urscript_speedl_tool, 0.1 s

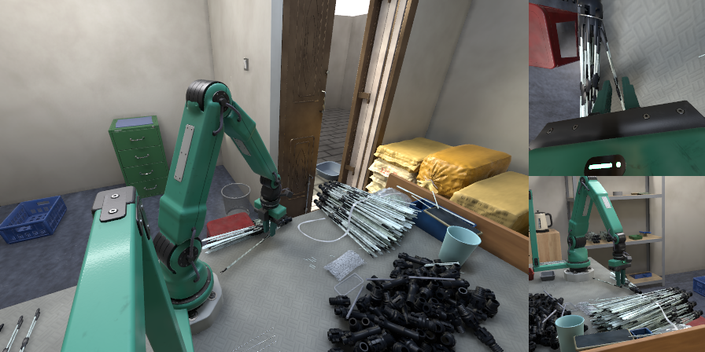R 19 575 644, 0 100 0, 74 0 -67, 20. Camera 615, 0 47 88, 100 0 0

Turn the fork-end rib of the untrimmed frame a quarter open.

speedl(in_tool([-0.001, -0.003, 0.021, 0.00, 0.00, 0.00]), a=5)
rq_move(209)
